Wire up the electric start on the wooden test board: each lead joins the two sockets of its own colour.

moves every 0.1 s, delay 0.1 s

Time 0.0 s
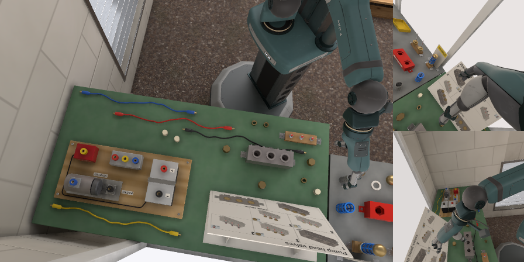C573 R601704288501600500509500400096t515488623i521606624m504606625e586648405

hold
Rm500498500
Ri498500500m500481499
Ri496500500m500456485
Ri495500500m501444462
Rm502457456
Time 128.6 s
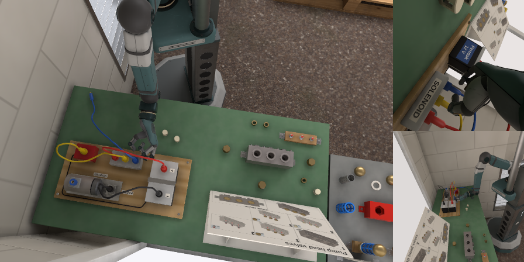C573 R442772313433525431571497430016t517525607i517570607m506543569e458670386

R504494527
R502496516
R500499506500500501500m500500501
hold
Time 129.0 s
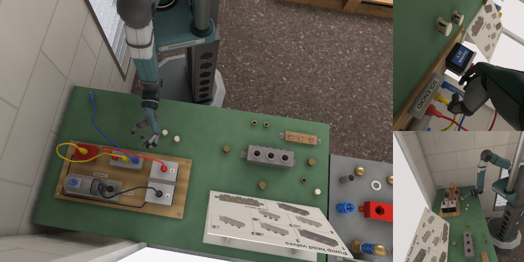C573 R445770322433525430572497430015t517526606i517568607m506543573e459665388

R499500500500500500500m500500501
R498500501
R491502509504502502500t500502499i500497499m500501500
R482505518509503504500t500500501i500500501
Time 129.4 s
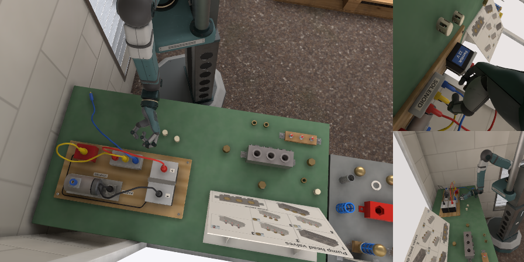C573 R444770323433525431571498430015t517526606i517568607m506543574e459665388

R475505524514504505500t500503499i500497499m500500499
R473505526519503506500t500500501i500500501m500500501
R473504527523502506500
R473503528525501506500
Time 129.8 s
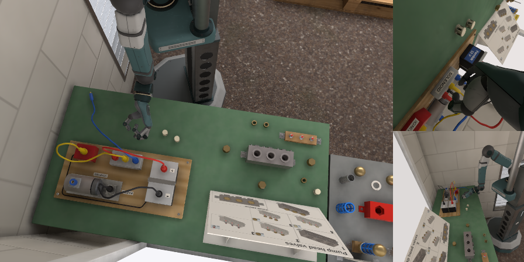C573 R434773333428535440568520429012t517527606i517566608m506544574e455659394

R472502528528500506500
R471503528531499504500
R471502526532498503500
R471501525532496501500
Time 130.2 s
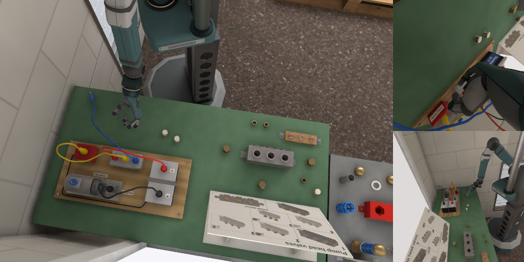C573 R425775345425549455566547442013t517527607i517567608m506544575e451647405

R472501523532495499500
R471501522532495496500
R470501520532495493500
R469501520531494491500
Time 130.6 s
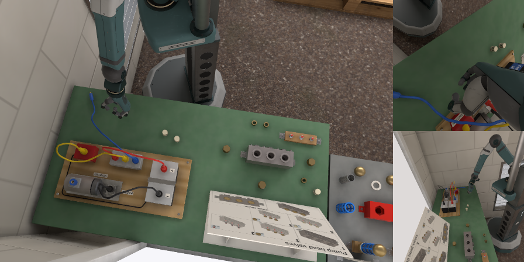C573 R413776357430569480572566477013t517527607i517567608m506544575e447643412

R468502519530494489500
R467503518528495487500
R468505517525495485500
R470507515523496484500
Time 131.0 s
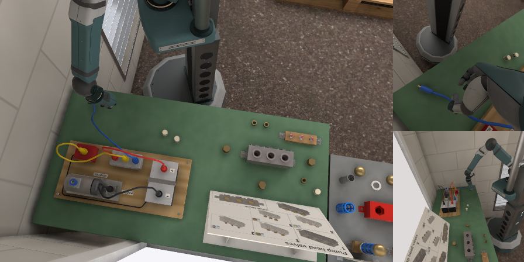C573 R400777367445583505583554510013t517527607i517567608m506544575e437650408

R474510513519497485500
R477513510516498486500
R484517507513498488500
R490518504509498491500
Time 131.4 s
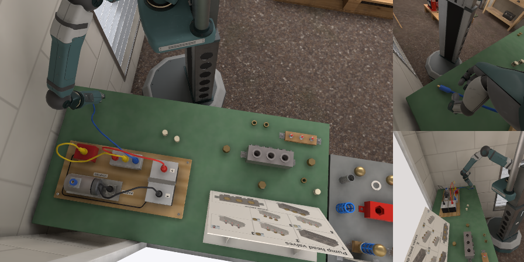C573 R390782373464590526592530525013t517527607i517567608m506544575e424665402

R497512501505499495500
R500505500
hold
hold
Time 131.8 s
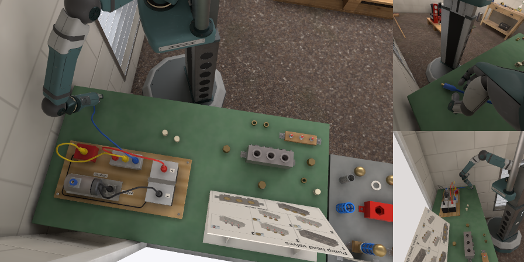C573 R388786374470590531594522528013t517527607i517567608m506544575e419675399

R500502506499499499500
R499505513
R498509515499499498500
R498511511
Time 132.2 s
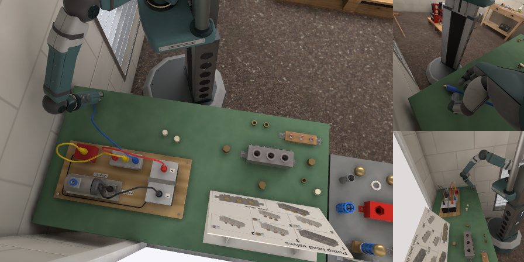C573 R388788377471591530594521528013t517527607i517567608m506544575e418674400

R499512506
R500510502
R500506501
R500502500500500500500
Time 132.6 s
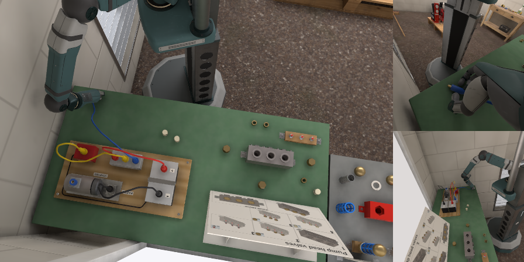C573 R388792380472591529594520529013t517527607i517567608m506544575e416676401

R500500500
hold
Rt500505500i500495500
hold
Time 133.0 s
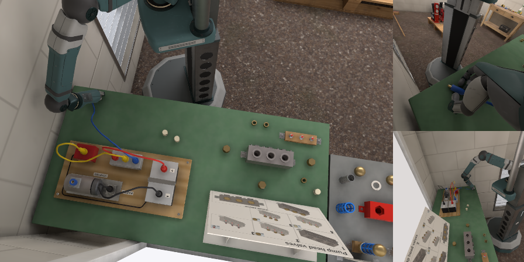C573 R388793380472591529594520529013t517527607i517567608m506544575e416677400

Ri501494500
Ri501494500
Rt500502500i501494500
Ri500494500
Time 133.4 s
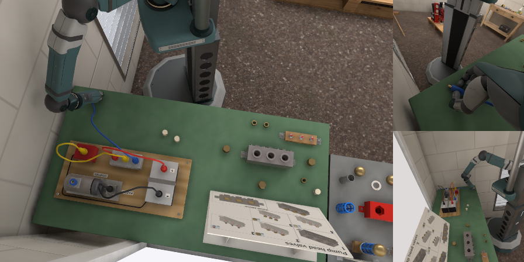C573 R388793380472591529594520529005t517532607i518559608m507544575e416677400

Rt500503500i500494500
Rt501505497i501493496m500500498
Rt502514492i503487490m500500497
Rt503521486i505481484m500500497
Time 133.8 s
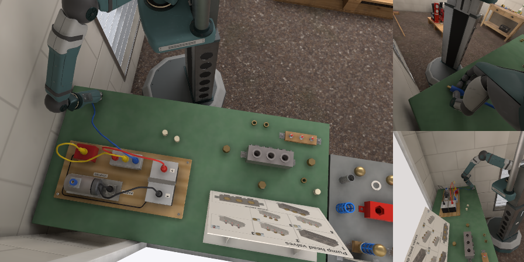C573 R388793380472591529594520529002t517533607i518556609m507544574e416677400

Rt502520488i504482486m500500497
R500497500t502518490i504483489m500500497
R500493500t502514493i503486492m500500497
R500489501t501511494i502488493m500500497
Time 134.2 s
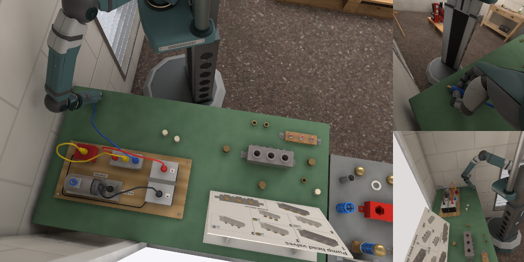C573 R388792380472591529594520529001t517534607i518556609m507544570e416676401

R500485501m500500497
R500482500m500500497
R500481500
R500487500t503511494i495489492m500500497
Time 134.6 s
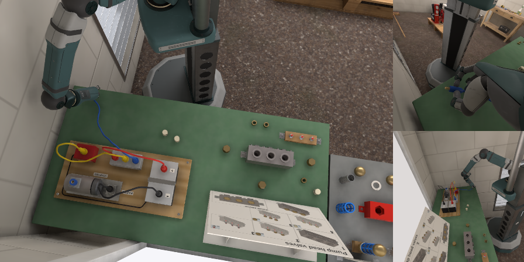C573 R388785380472591529594520529001t516534607i526555609m507544566e418672402

hold
hold
Rt503511494m500501498
hold
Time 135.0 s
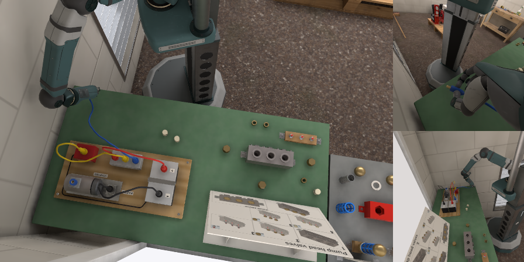C573 R388783380472591529594520529002t517534607i520557610m507544564e418670403

hold
R507504501503497497500
R513510501506495493500
R513515501509494490500
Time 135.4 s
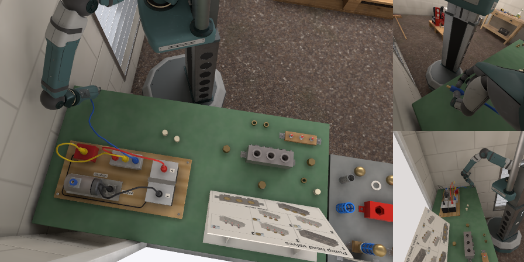C573 R390784380474592531594516532002t517534607i520557610m507545562e418671402

R510517500510494489500
R506517500507496492500
R504515501
R502508501
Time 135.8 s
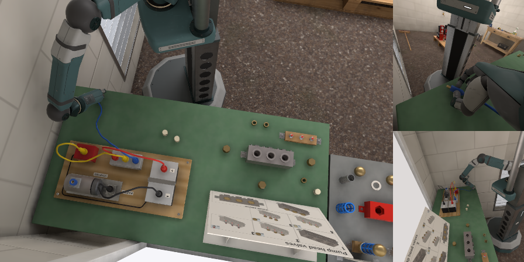C573 R394791380483590539592500539002t517534607i520557610m507545562e417683397

hold
Rt504511494
hold
R500500500t503510494
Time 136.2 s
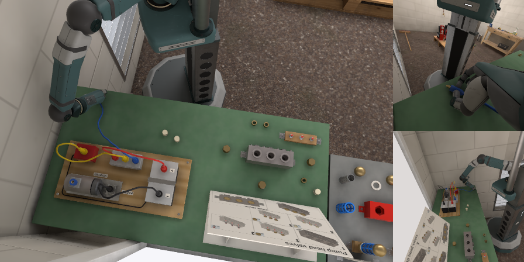C573 R394792380483590539592500539002t518533607i520556609m507545562e417684396

Rt500505498i500495497
Rt499500500i500501500
Rt499497500i500503500
Rt499495500i500505500
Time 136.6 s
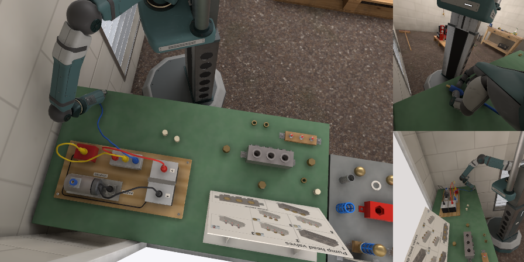C573 R394792380483590539592500539003t518533607i520557609m507545562e417684396

Rt499490499i499512499m500499504
Rt499495500i498509499m500498507
Rt499498500m500498508
Rt500502500i499501499m500500506
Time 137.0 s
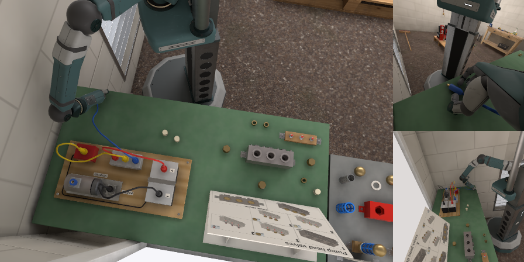C573 R394792380483590539592500539015t517525607i518567608m507543567e417684396

R499503501m500501505
R497506502499500499500
R497505502i499500500
R499502501
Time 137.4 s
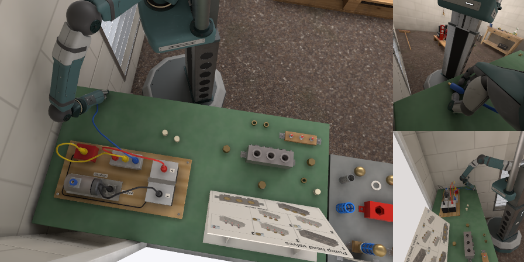C573 R394794381484591538592500539013t518527606i518567608m507544573e416685396

Rm500500501
hold
hold
R500501502t500504500i501495500
R500501503t500505500
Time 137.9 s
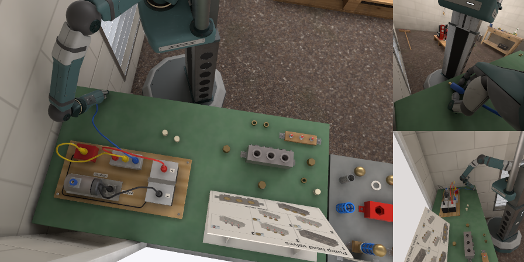C573 R394794381484591538592500539013t518527606i517567608m507544574e416685397

hold
Ri500495500
R500498501t499497500i500495500
R500494501i500495500
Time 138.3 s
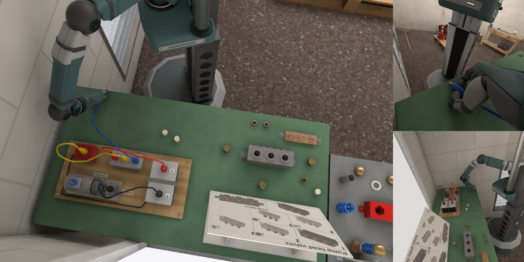C573 R393794381484591538592500539007t518531606i518563608m507544574e416685397

R500488501i501495500
R500484500i501495500
R500482500i501495500
R500482500i500495500
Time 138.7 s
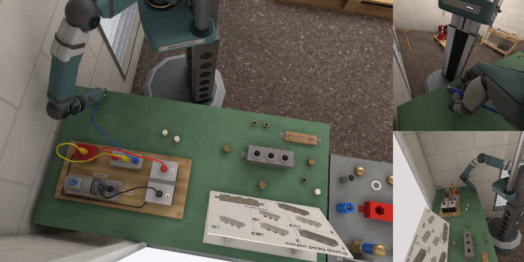C573 R394791382484591538592500539007t517528606i519557608m507544574e417682398

R500488500t501508497i501494496m500500499
Rt500504500i500498500m499500500
Rt500504501
Rt500503502
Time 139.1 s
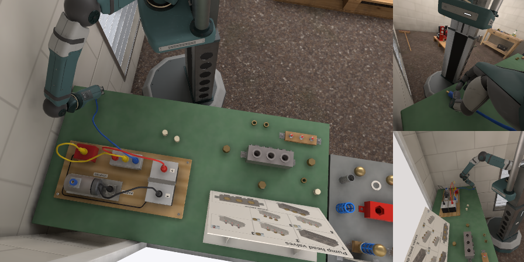C573 R393785382484591538592500539000t518533605i520550606m507544574e417678399

Rt500504501
Rt500505500
Rt500505500
Rt500499499i499508500
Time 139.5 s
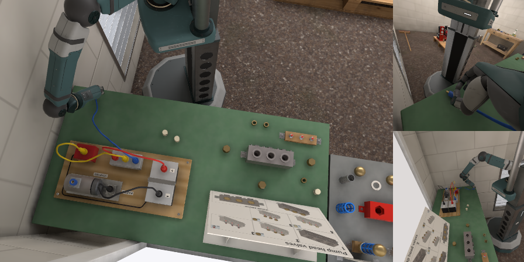C573 R394785382484591538592500539000t517536607i519551608m506544574e417678399

Rt500489500i498516500
R500501501
R500503501
R500504500t500497500
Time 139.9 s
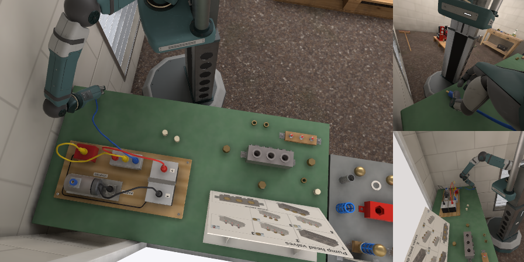C573 R394785382484591538592500539009t517530607i518564608m506544574e417678399

R500505500
R500506500
R500508500
R500510500
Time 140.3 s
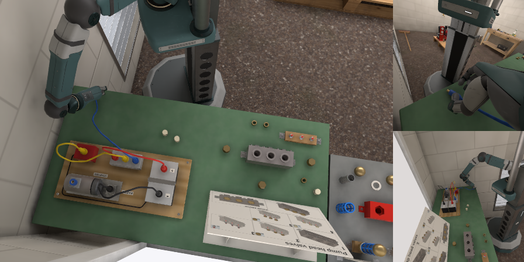C573 R394787382484591538592500539013t517527607i517567608m506544574e417680398

R500512500
R500512500
R500510500
R500508500
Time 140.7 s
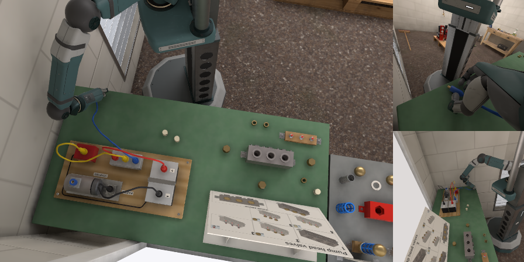C573 R394792382484591538592500539013t517527607i517567608m506544574e416683397

hold
hold
R500500501
hold
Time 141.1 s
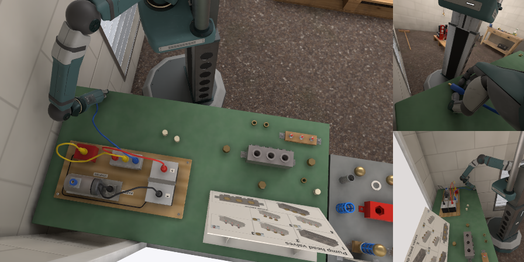C573 R394794382484591538592500539013t518527607i517567608m506544574e416685397

hold
hold
Rt500505500i500495500
hold
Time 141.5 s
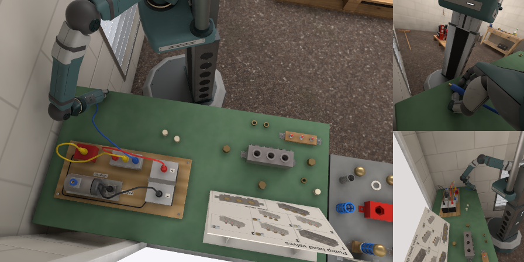C573 R394794382484591538592500539013t518527607i517567608m506544574e416685397

Ri501495500
Rt500498500i501494500
Ri501494500
Ri500494500
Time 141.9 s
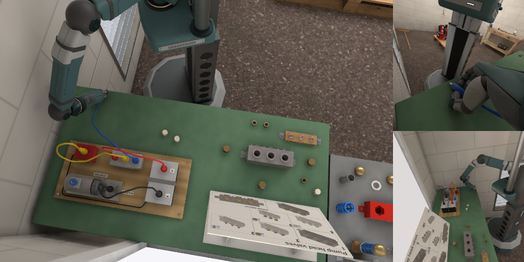C573 R394794382484591538592500539007t518530607i518560608m506544574e416685397

Ri501494500
Ri501494500
Ri500499499
Rt501509497i501494495m500500499
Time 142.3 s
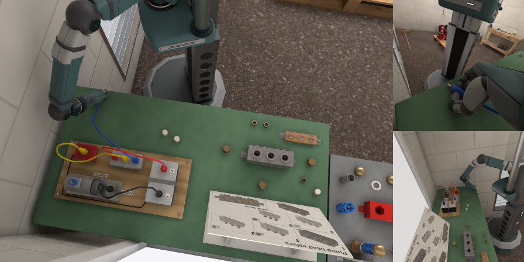C573 R394794382484591538592500539006t518528607i519554609m506544574e416685397

Rt502517492i503487490m501500497
Rt502523488i504481486
R500499500t502519490i504483488m500500497
R500495500t501516491i504484490m500500497
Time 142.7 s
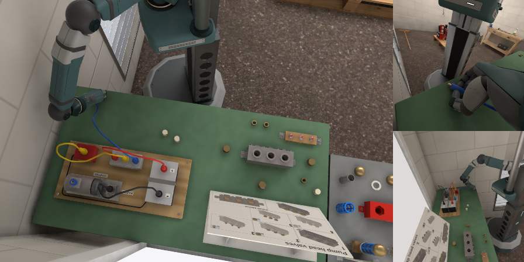C573 R394794382484591538592500539002t519532606i519554607m507544572e416685397

R500491500t501515492i503485491m500500497
R500487500i503484491m500500497
R500484500t501515491m500500497
R500481500t501514492i503484491m500500497
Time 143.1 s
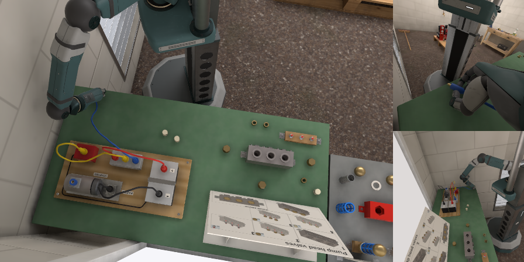C573 R393790382484591538592500539002t519533607i519555608m506545569e416682398

R500483501t500510494i502488493m500500497
Rm500500497
R500498500i502487493m500500497
Rm500500497
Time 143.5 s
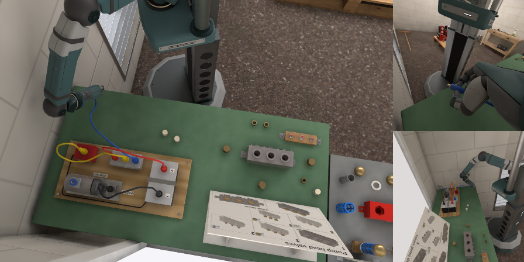C573 R393784382484591538592500539002t518533607i519555609m506545565e417678399

hold
hold
hold
hold
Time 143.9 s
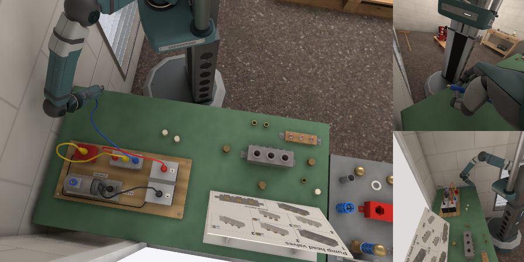C573 R393784382484591538592500539002t517533607i520555609m506545563e417678399

R501490491498499503500
R502480481496499506500
R504473470492500510500
R505473463489501514500
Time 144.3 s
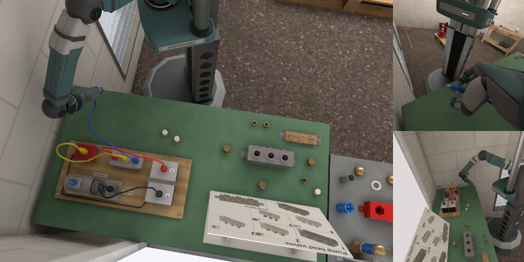C573 R394779376479591535592507539002t517533607i520555609m506545563e420675399

R506471458485503517500
R506470458483506518500t502511494i502486491
R504468458480509518500t502513493i502484490
R503468458477511518500t502515491i503482488
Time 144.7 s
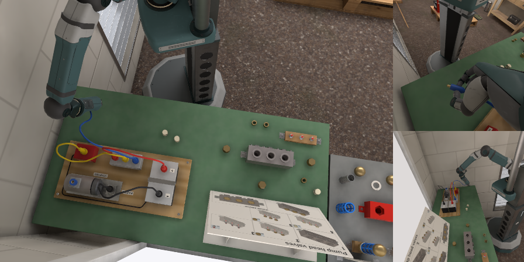C573 R395767358457588518588537529002t517533607i519555609m506545563e429663400

R502466460475513516500t502518489i504480486
R501465462474515514500t503520488i505479485
R500466462474516512500t504521487i505477483
R500468462473516510500
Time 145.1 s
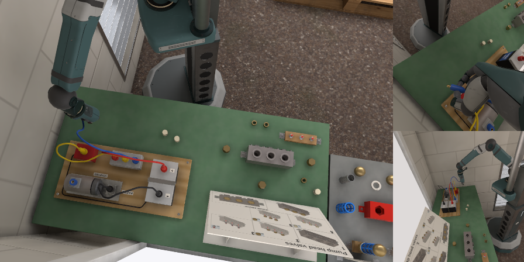C573 R394752340438578499578562494001t516534606i519555609m506545563e438651406

R499472459472517508500
R497478457471517505500
R496489453471517503500
R495499451471516501500
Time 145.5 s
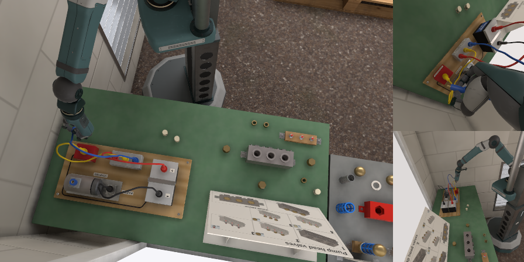C573 R392741322428568487564558451001t517534606i519554609m506545563e443645411

R495510451471515499500
R494517452472513498500
R494522455474511496500
R494525458476510496500
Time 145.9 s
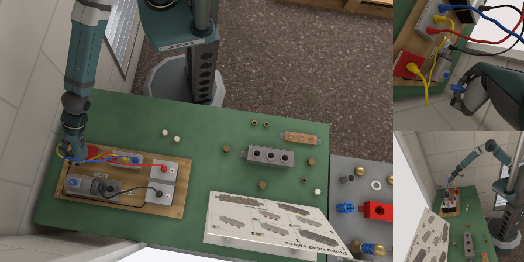C573 R389745301425561476551531420001t517534606i519554609m506545563e442651404

R495525463479507496500
R495525470483505496500
R497523480488504497500
R498520489493502498500
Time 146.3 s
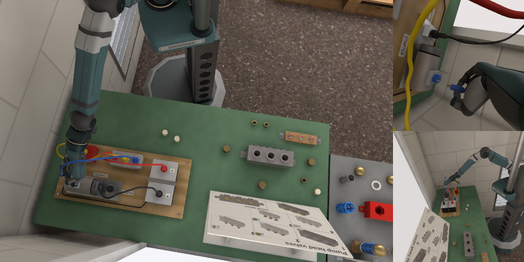C573 R386754287425558468543504410001t517534606i519554609m506545563e438664394

R499512495t503519488i505479485
R500505499499500500500t503516491i504482488m500500499
Rt502511493i503486491m500501498
Rt502509495i503487493m500500499
